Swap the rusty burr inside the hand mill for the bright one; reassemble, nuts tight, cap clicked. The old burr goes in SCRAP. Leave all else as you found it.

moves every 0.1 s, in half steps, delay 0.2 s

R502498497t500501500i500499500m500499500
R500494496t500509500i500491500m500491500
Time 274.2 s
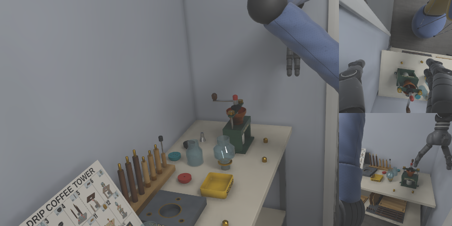C522 R618629646500600500464500407152t500408677i515590678m485590678e569548547

R500490493t500512500i500488500m500488500e513488494
R500490493t500511499i500489499m500489499e515484490
Rt500508499i500490499m500490499e508492498
Rt500507500i500489500m500489500
Rt500506500i500488500m500488500
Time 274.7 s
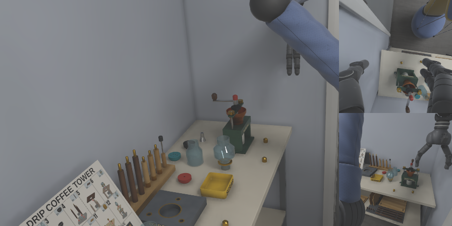C522 R618628646500600500464500407136t500420677i515578678m485578678e571545545

Rt500506500i500488500m500488500
Rt500507500i500488500m500488500
R503496495t500508500i500488500m500488500
R504494493t500508500i500488500m500488500
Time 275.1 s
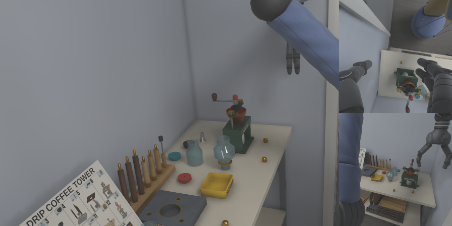C522 R618628646500600500464500407114t500428677i515565678m485565678e571545545

Rt500509500i500488500m500488500
Rt500509500i500488500m500488500
Rt500510500i500488500m500488500
Rt500510500i500488500m500488500
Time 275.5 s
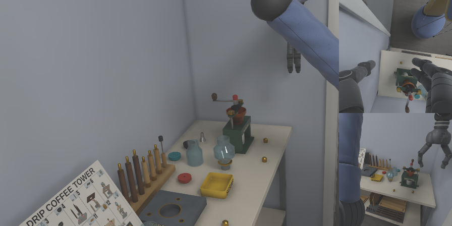C522 R618627645500600500464500407090t500437677i515550678m485550678e571545545

Rt500510500i500488500m500488500
Rt500511500i500488500m500488500
Rt500512500i500495500m500495500 B501505503
Rt500512500i500495500m500495500 B502515509
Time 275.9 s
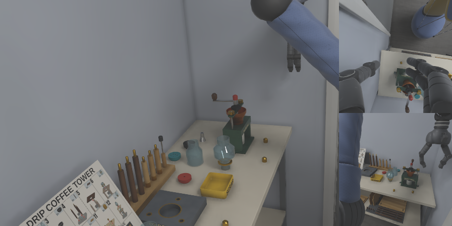C522 R618627645500600500464500407064t500449677i515536678m485536678e571545545

Rt500512500i500496500m500496500 B504528516
R497492489501500498500t500512500 B505539523
Rt500508498i500493498m500493498 B506548529
Rt500502500i500499500m500499500 B507555533
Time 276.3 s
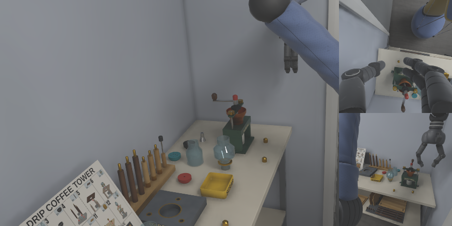C522 R611628639499600500467500406042t500464677i515529678m485529678e566545536

Rt500507498i500495499m500495499 B507561536
Rt500517495i500489497m500489497 B507565538
Rt500501501i500502501m500502501 B508566539
Rt500495502 B508564538
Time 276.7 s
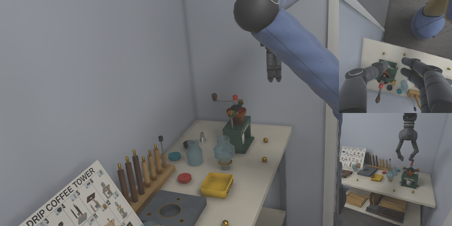C522 R585627612500600500476500403031t500471676i515524677m485524677e551545506

Ri500508502m500508502 B507560536
B507554532
B506545527
B505535521
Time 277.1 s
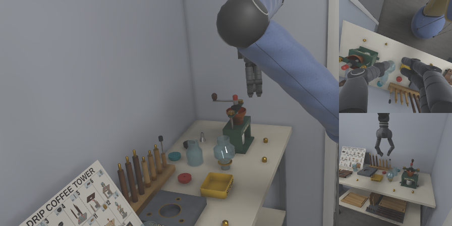C522 R558627578500600500487500401029t500473676i515525678m485525678e536545470

B503524515
B501512508
hold
hold
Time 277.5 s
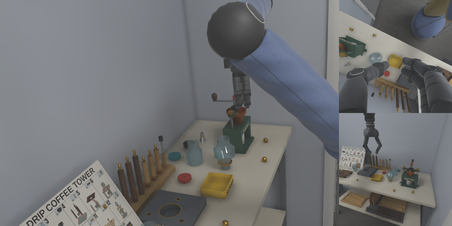C522 R545627557500600500493501400032t500472676i515526678m485526678e529545448

hold
R499496493
hold
hold
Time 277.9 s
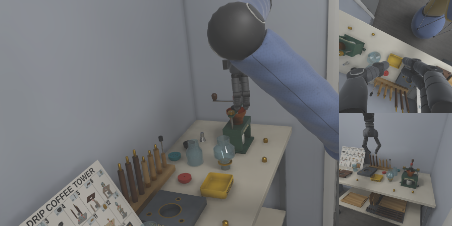C522 R544627557500600500494500400032t500472676i515526678m485526678e529545447

hold
hold
R503494497
R502486496e497490506
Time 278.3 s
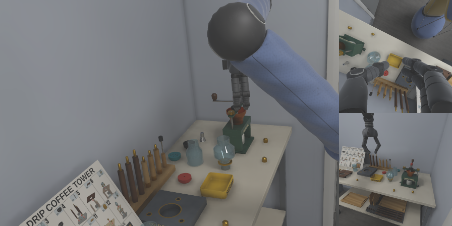C522 R544627557500600500494500400032t500472676i515526678m485526678e529545447

R502476496e496480504
R503466497e495470507
R503458497e497464506
R501450499e500458506
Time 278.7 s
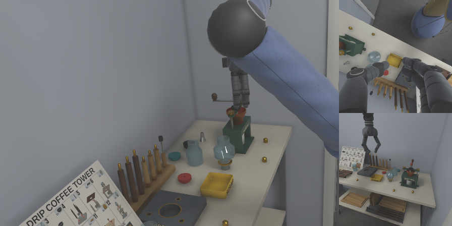C522 R544625556500600500494500400032t500472676i515526678m485526678e529543446

R501446499e503456506
R503450497e500458506
R503452497e500458506
R503458497e497460506
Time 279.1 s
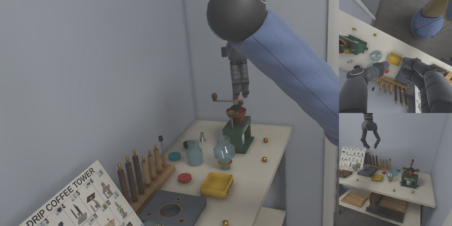C522 R544615557500600500494500400032t500472676i515526678m485526678e530534446

R503458497e495462507
R502460496e494462505
R500456497e497460506
R501456499e497460506
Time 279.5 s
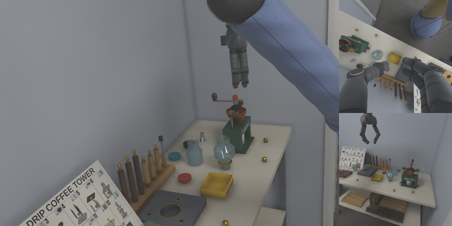C522 R544606557500600500494500400032t500472676i515526678m485526678e530525446

R503456497e497460506
R503458497e495460507
R503454497e495460507
R503454497e497460506
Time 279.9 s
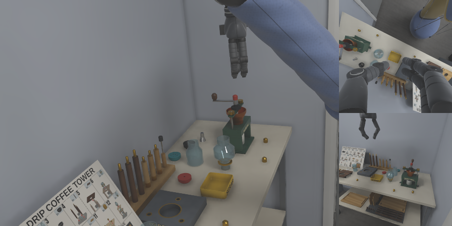C522 R544597557500600500494500400032t500472676i515526678m485526678e530516446

R503456497e497460506
R503456497e497460506
R503456497e497460506
R503456497e497460506
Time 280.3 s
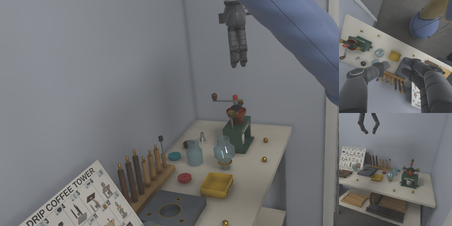C522 R544588557500600500494500400032t500472676i515526678m485526678e530507446

R502456496e495460507
R502454496e497458506
R503454497e497458506
R503454497e497458508
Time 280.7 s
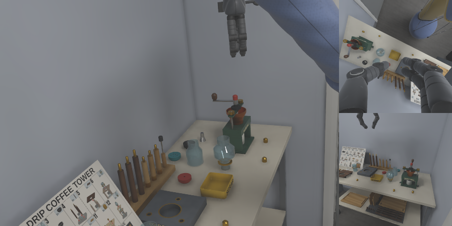C522 R544579557500600500494500400032t500472676i515526678m485526678e530498446

R503458497e494460508
R503466497e490464507
R503476497e490474507
R503486497
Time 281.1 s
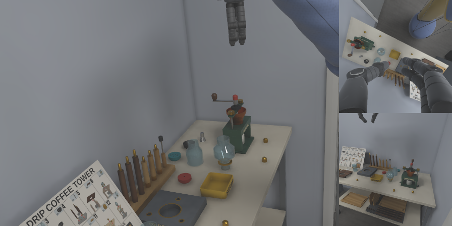C522 R544570557500600500494500400032t500472676i515526678m485526678e530489446

hold
hold
R504504513e509488516
R504516531e520474531
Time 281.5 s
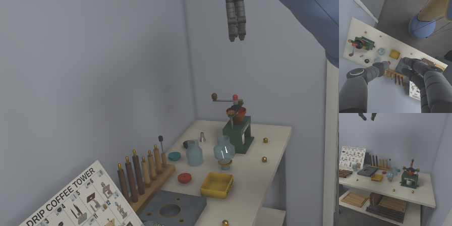C522 R544568557500600500494500400032t500472676i515526678m485526678e529486446

R509532554e533462551
R511546574e537460570
R510552585501498501500e512482587
R510554588503498500500e480508597
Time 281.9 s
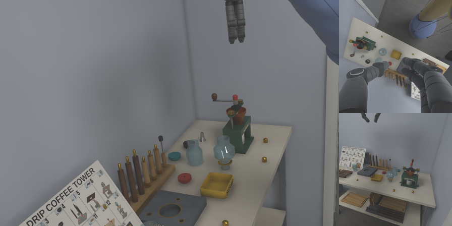C522 R545572563500600500494500400032t500472676i515526678m485526678e533480452

R509558587e467524600
R509558587503498500500e468528605
R512560587e474532608
R513560588503498500500e477534608
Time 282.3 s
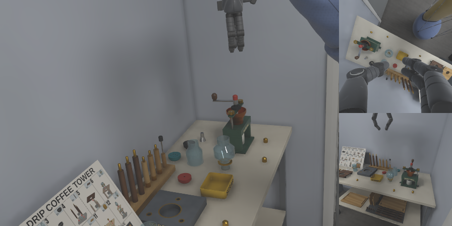C522 R546584583500600499495499400032t500472676i515526678m485526678e533479472

R514560587
R513560588503498500500
R512562587
R510562585501498501500
